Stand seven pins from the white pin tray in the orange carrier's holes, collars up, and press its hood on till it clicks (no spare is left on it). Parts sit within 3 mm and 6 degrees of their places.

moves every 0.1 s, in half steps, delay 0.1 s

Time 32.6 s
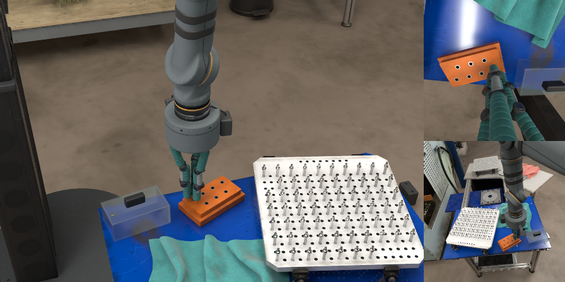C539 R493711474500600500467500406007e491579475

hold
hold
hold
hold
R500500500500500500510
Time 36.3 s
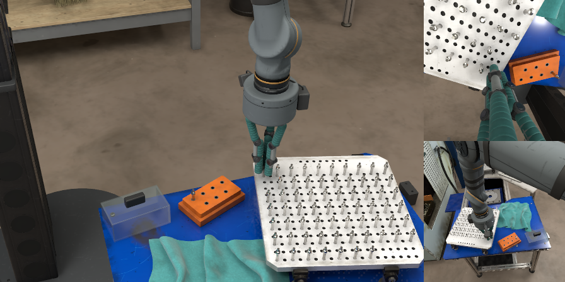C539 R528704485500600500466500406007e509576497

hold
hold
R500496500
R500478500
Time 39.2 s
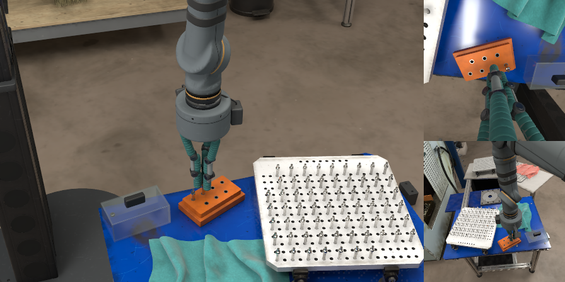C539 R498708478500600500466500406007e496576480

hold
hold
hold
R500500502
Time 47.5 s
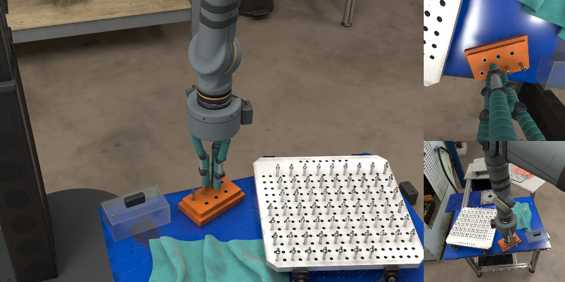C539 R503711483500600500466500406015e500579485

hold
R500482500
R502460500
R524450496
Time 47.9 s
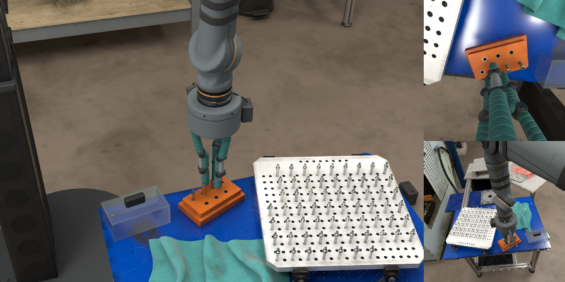C539 R503709483500600500466500406015e500577485

R552452488
R578462484
R589474481
R594482480
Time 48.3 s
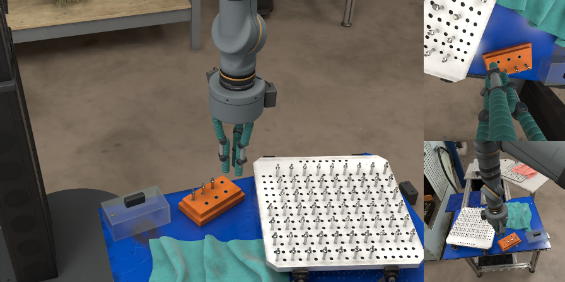C539 R515699480500600500466500406015e502569490

R593488482
R578494484
R556500489
R531502491
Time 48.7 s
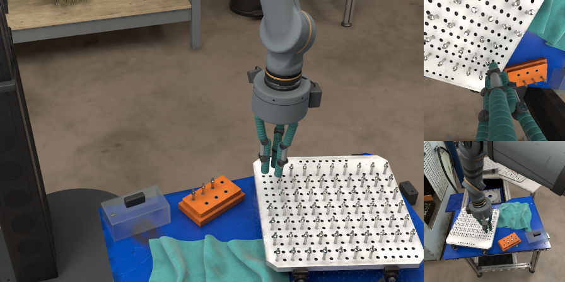C539 R533697477499600500466500406015e507573495

hold
hold
R500500500
hold
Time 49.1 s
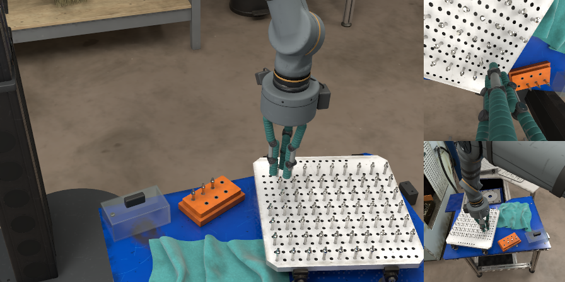C539 R536697476500600500466500406015e508575495

R500514500
R500532500
R500534500
R500524500
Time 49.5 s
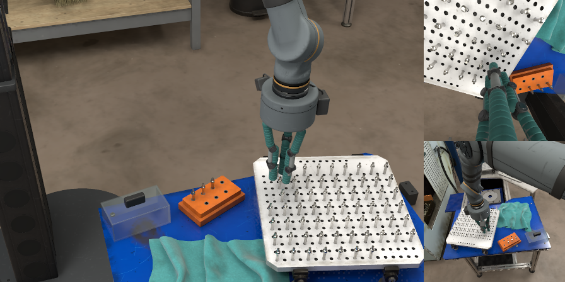C539 R536701476500600500466500406015e508578495

R500512500
R500508502
hold
hold
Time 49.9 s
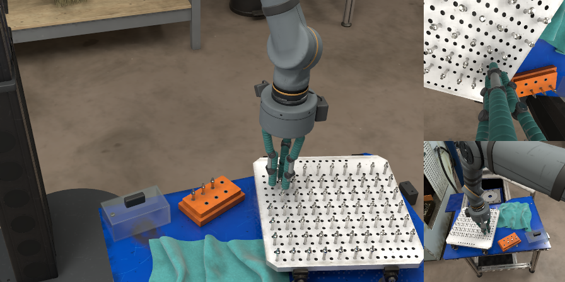C539 R536704476500600500466500406015e509581495

hold
R500500500500500500485
hold
hold
hold
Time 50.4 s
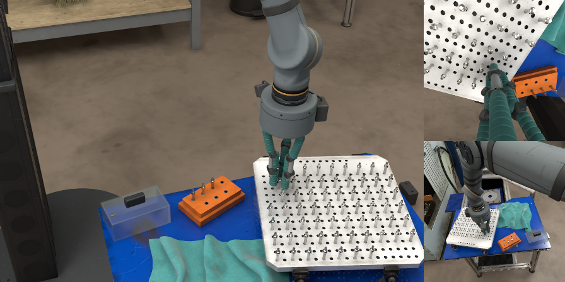C539 R536704476500600500466500406008e509582495

hold
hold
hold
hold
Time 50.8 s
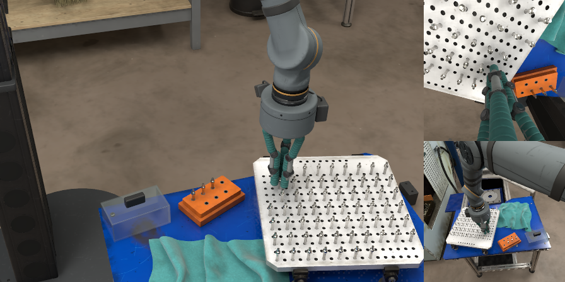C539 R536704476500600500466500406007e509582495

R500492500
R500472500
R486464499
R452480494
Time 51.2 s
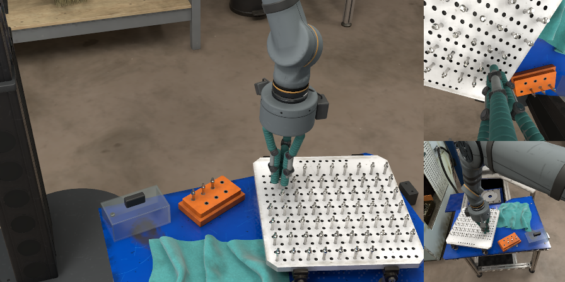C539 R536702476500600500466500406007e508579495

R420502488
R406514487
R406518489
R408520489
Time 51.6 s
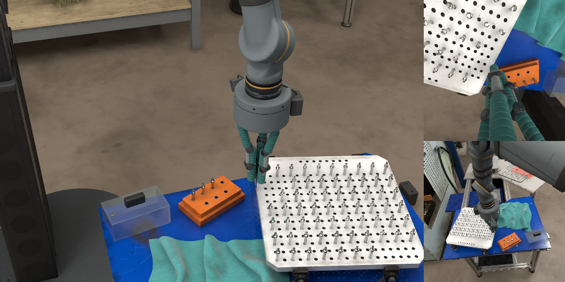C539 R521701474501600500466500406007e503573489

R416520491
R428520492
R448518493
R472512497
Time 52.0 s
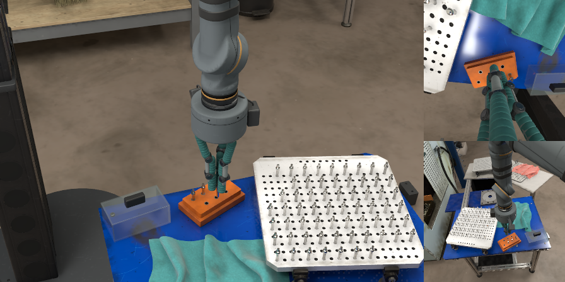C539 R503705472500600500466500406007e495573480

R490506500
hold
hold
hold
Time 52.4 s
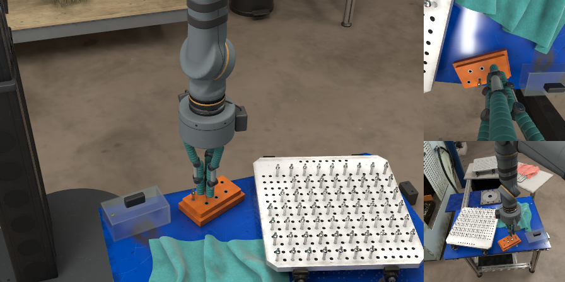C539 R499707471500600500466500406007e493575478

hold
R502504500
R502506499
R500508500
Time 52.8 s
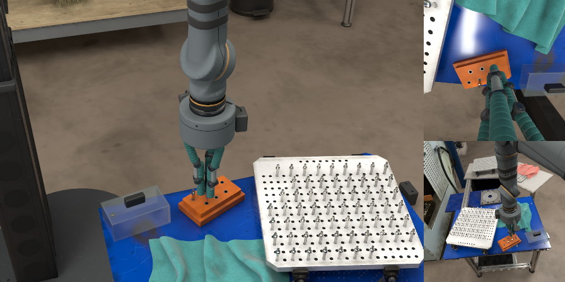C539 R499707471500600500466500406007e493575478

R500510500
R500510500
R500510500
R500512500
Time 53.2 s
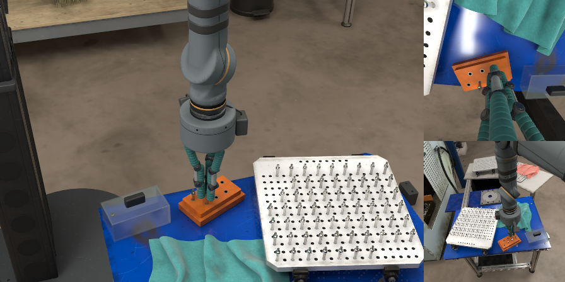C539 R499709471500600500466500406007e494577478

R500512500
R500508500
hold
hold
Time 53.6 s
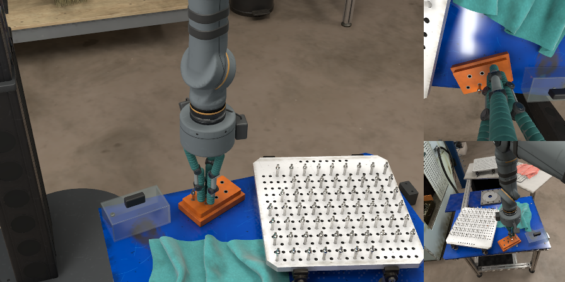C539 R499711471500600500466500406007e494579478

R500500500500500500510
R500500500500500500508
hold
hold
hold
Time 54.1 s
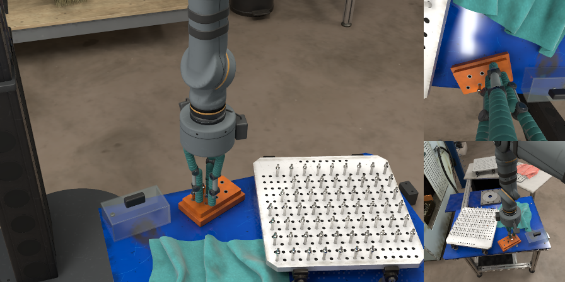C539 R500711471500600500466500406015e494579478

R500486500
R500464500
R521450507
R554450522
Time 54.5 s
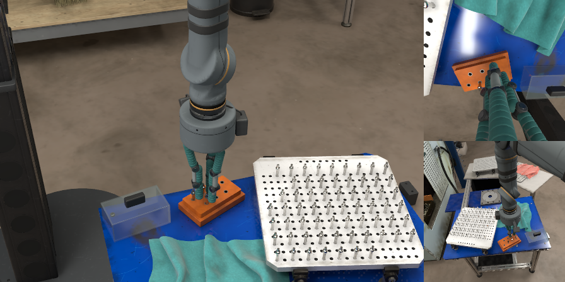C539 R500708471500600500466500406015e493576478

R582460533
R596472538
R600482537
R600488537
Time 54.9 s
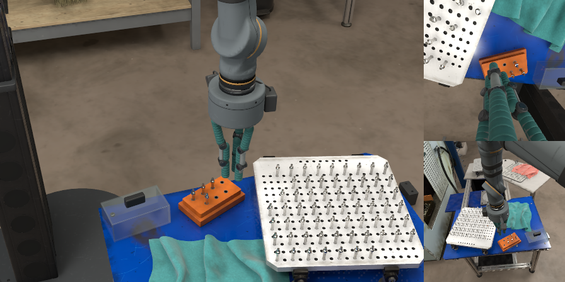C539 R515699477500600500466500406015e502569489

R586494534
R566498527
R540502514
R515502506
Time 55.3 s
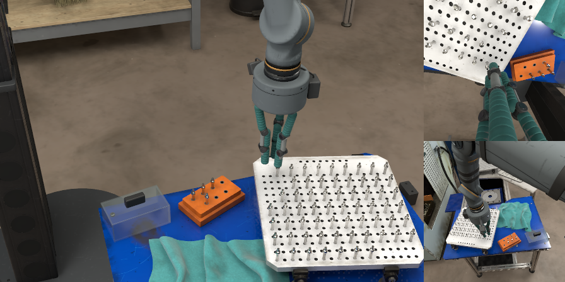C539 R533697485499600500466500406015e510571500

hold
hold
R500502498
R500518498
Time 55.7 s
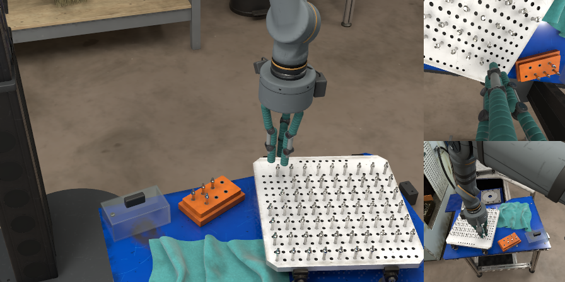C539 R535697485500600500466500406015e511572501

R500532500
R498532501
R500522500
R500512500
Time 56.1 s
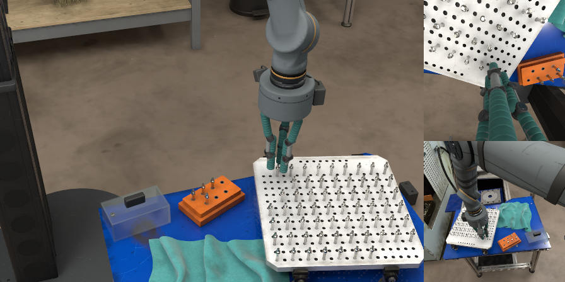C539 R535702485500600500466500406015e511577500

R500506500
hold
hold
R500500500500500500485
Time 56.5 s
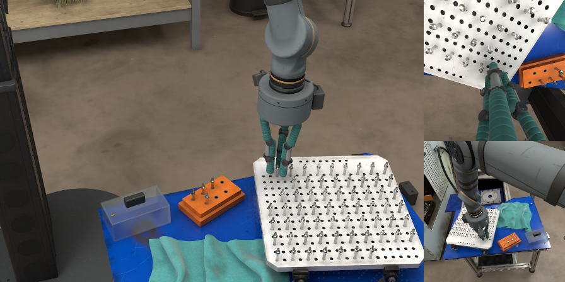C539 R535704485500600500466500406015e512578500

hold
hold
hold
hold
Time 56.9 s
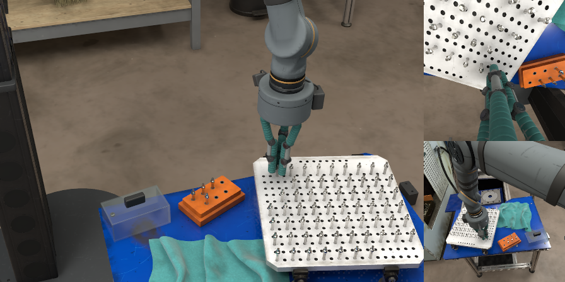C539 R535704485500600500466500406008e512578500

hold
hold
hold
R500496500
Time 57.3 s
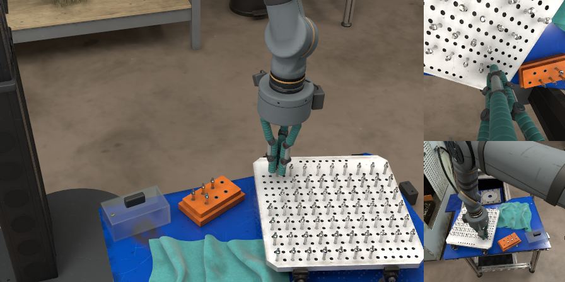C539 R535704485500600500466500406007e512578500

R500478500
R494462500
R460474502
R422498505
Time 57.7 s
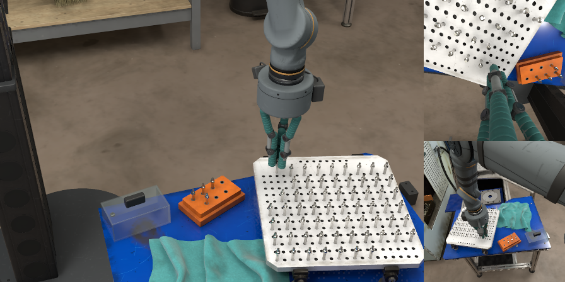C539 R534699485500600500467500406007e511574500

R402514504
R400522504
R417528504
R439528505
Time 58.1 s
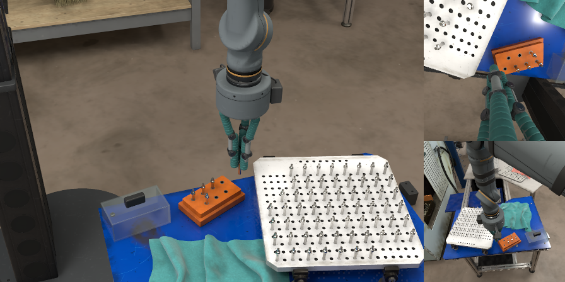C539 R514702486500600500466500406007e506570494

R466520504
R487512501
hold
R500502500
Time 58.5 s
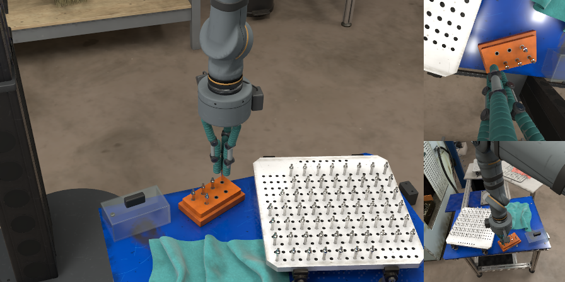C539 R507706487500600500467500406007e503574490

hold
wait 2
R500504502
R500506502
R500508500
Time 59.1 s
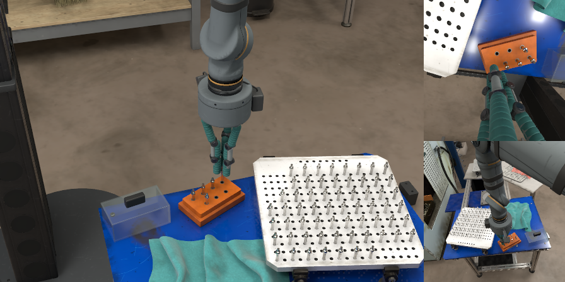C539 R507707487500600500466500406007e504574490

R500508500
R500510500
R500512500
R500512500
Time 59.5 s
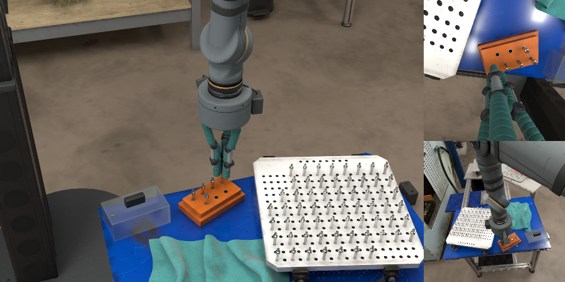C539 R507709487500600500466500406007e504576490

R500510500
R500510500
hold
hold
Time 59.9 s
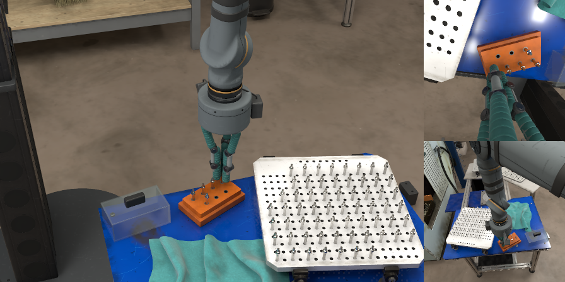C539 R507711487500600500466500406007e504578490

R500500500500500500510
R500500500500500500508
hold
hold
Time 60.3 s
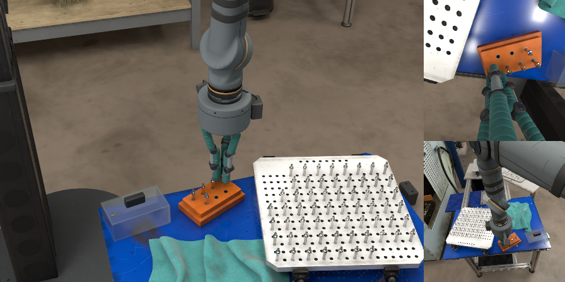C539 R507711487500600500466500406011e504579490

hold
R500484500
R500460498
R514450479
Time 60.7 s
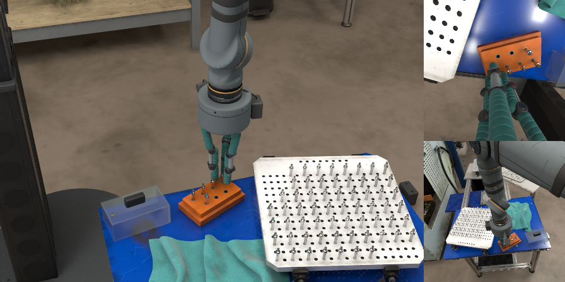C539 R507710487500600500466500406015e504577490

R534452455500500500500
R552462433
R559474422
R562482418
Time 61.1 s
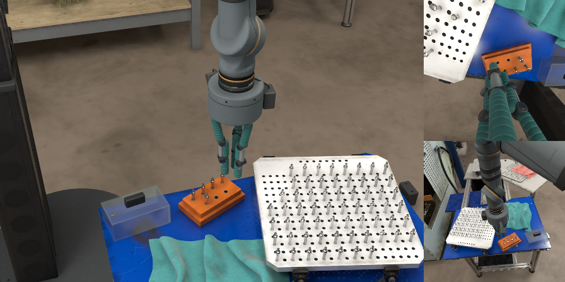C539 R514700478500600500466500406015e502569489

R562486418
R552494431
R538500446
R522502468
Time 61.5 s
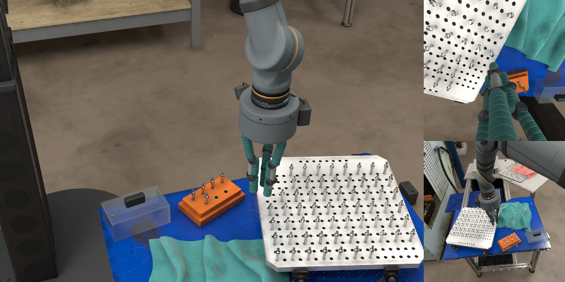C539 R526697461499600501466500406015e500576485

R509502488
hold
hold
R502518499
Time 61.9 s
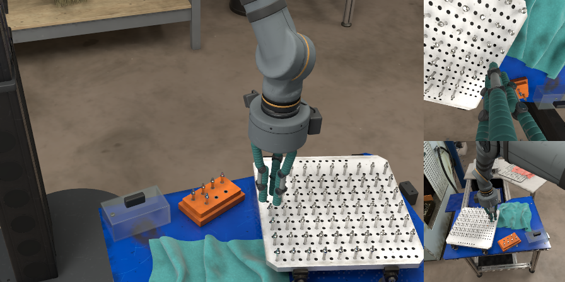C539 R529697457500600500467500406015e500580484

R502534499
R500532498
R500522498
R500512500
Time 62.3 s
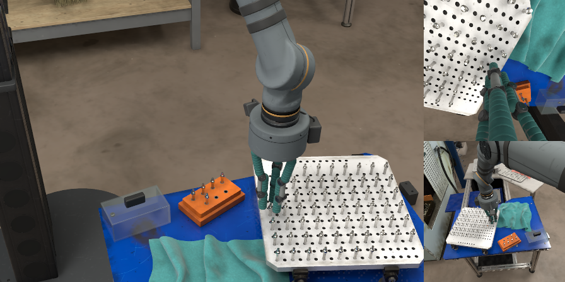C539 R530702457500600500466500406015e500585484

R502506500
hold
hold
R500500500500500500485
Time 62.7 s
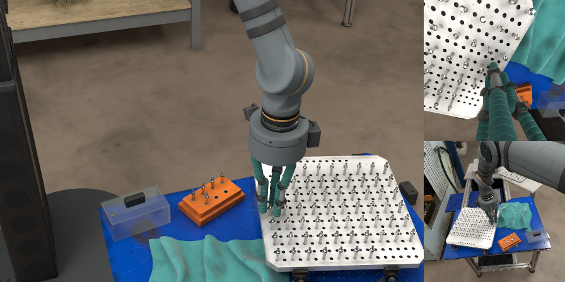C539 R530704457500600500466500406015e500587484

hold
hold
hold
hold
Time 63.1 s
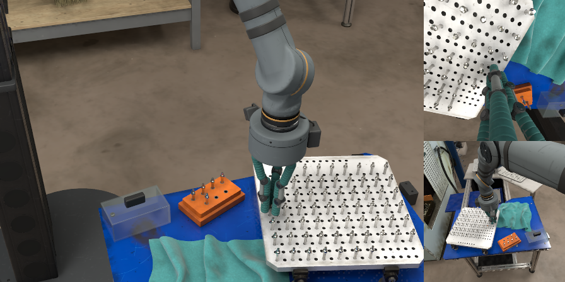C539 R530704457500600500466500406008e500587484

hold
R500496500
R500478500
R495464503
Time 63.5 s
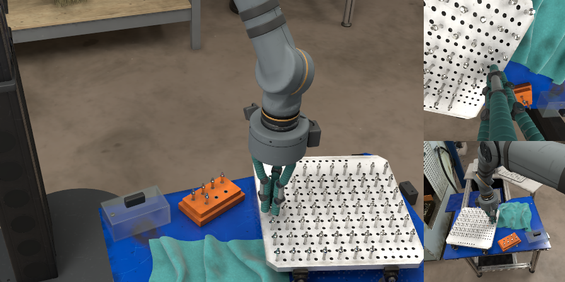C539 R530703457500600500466500406007e500586484

R472474520
R450496537
R439510547
R436516548
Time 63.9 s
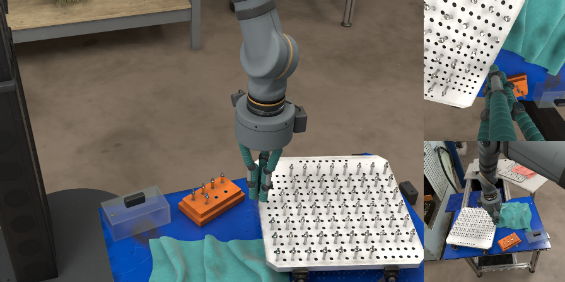C539 R522700462501600500466500406007e500577484

R435520548
R437520546
R447520540
R457518531
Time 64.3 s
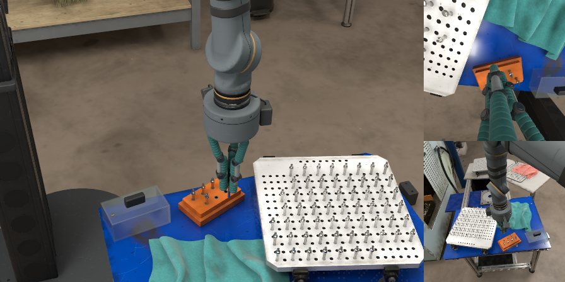C539 R509704472501600500466500406007e498573484

R475514518
R490508508
hold
hold
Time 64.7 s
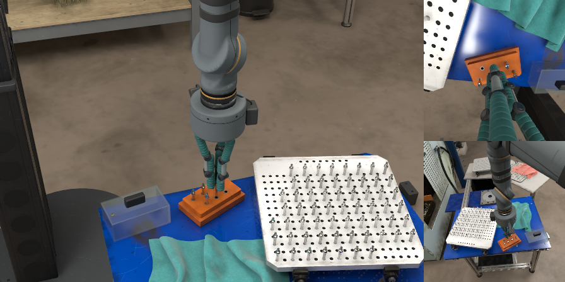C539 R504706476500600500466500406007e497574483

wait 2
R500504500
R500506500
R500508500
R500510500
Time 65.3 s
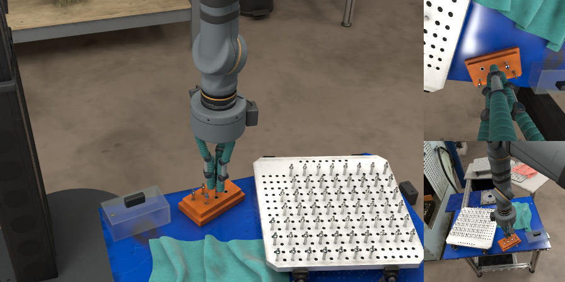C539 R504707476500600500466500406007e498575483

R500510500
R500510500
R500510500
R500512500
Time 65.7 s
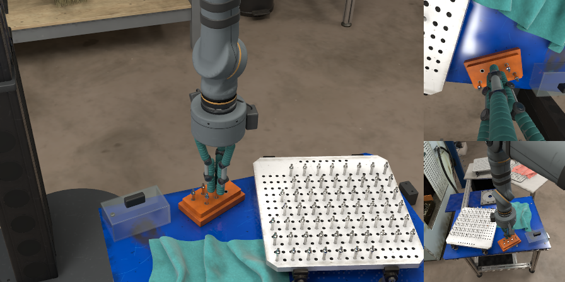C539 R504709476500600500466500406007e498577483

R500510500
hold
hold
R500500500500500500510
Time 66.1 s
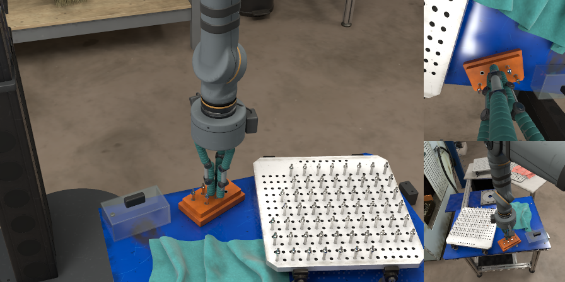C539 R504711476500600500466500406007e498579483

R500500500500500500508
hold
hold
hold
hold
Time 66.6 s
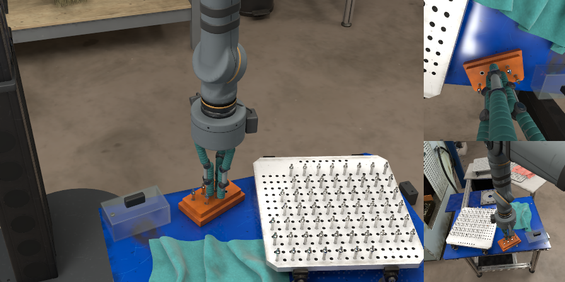C539 R504711476500600500466500406014e498579483

hold
R500482500
R502460499
R524450494
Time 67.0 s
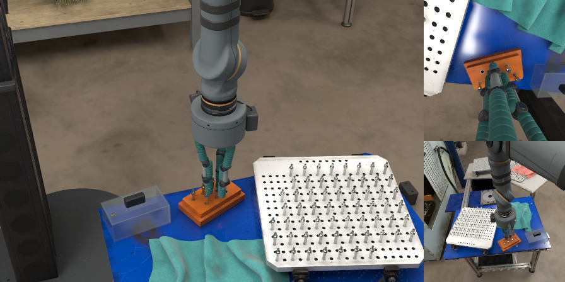C539 R505708476500600500466500406015e498578483

R551452486
R575464480
R586474476
R589482475
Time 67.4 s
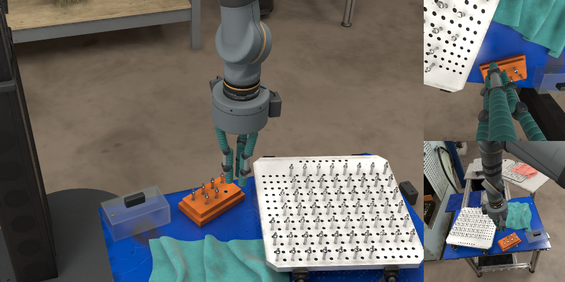C539 R516699472500600500466500406015e500570487

R589488475
R573496479
R555502485
R531502491
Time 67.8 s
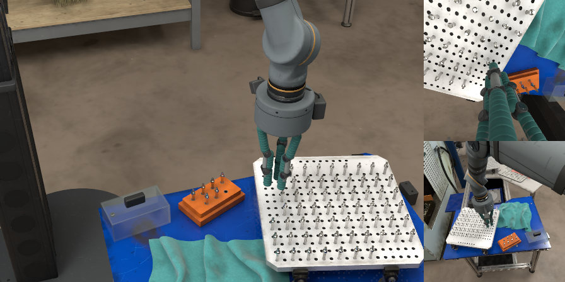C539 R533697467499600500466500406015e505576490

hold
hold
hold
R500518498
